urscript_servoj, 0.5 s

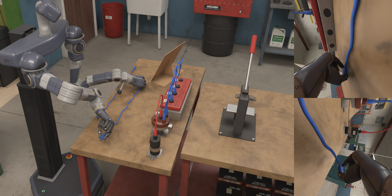R joints 24 93 -125 109 40 -104 77, 453 -251 69, -1 -80 -60, 100 -1 0, 4, tips 15 32 124, 16 59 125, 7 45 63, -10 42 56, -22 42 51. L joints 59 -1 -48 107 -35 -55 -27, 458 404 13, 5 80 -60, -100 6 0, 5, tips 15 -33 125, 15 -63 125, 6 -44 74, -10 -41 66, -21 -39 60. Torso joints 586. Base. Camera 1040 -1425 1137, -24 81 -54, 96 29 1
servoj([0.4104, 1.6215, -2.1873, 1.8996, 0.7046, -1.8109, 1.3423]) # right
rq_move(244) # right
set_thumb([0.015, 0.032, 0.124]) # right
set_index([0.016, 0.059, 0.125]) # right
set_middle([0.007, 0.045, 0.063]) # right
set_ring([-0.010, 0.042, 0.056]) # right
set_little([-0.022, 0.042, 0.051]) # right
servoj([1.0222, -0.0227, -0.8314, 1.8760, -0.6187, -0.9580, -0.4752]) # left
rq_move(241) # left
set_thumb([0.015, -0.033, 0.125]) # left
set_index([0.015, -0.063, 0.125]) # left
set_middle([0.006, -0.044, 0.074]) # left
set_ring([-0.010, -0.041, 0.066]) # left
set_little([-0.021, -0.039, 0.060]) # left
set_torso([0.586])
set_base([0.000, 0.000, 0.0000])

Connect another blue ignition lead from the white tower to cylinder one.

rq_move(255) # right
set_thumb([0.017, 0.047, 0.120]) # right
set_index([0.019, 0.043, 0.119]) # right
servoj([1.0216, -0.0217, -0.8318, 1.8768, -0.6176, -0.9603, -0.4750]) # left
rq_move(255) # left
set_thumb([0.016, -0.049, 0.119]) # left
set_index([0.018, -0.047, 0.120]) # left
set_middle([0.006, -0.044, 0.071]) # left
set_ring([-0.010, -0.041, 0.063]) # left
set_little([-0.021, -0.039, 0.057]) # left
set_base([0.000, 0.000, -0.0001])
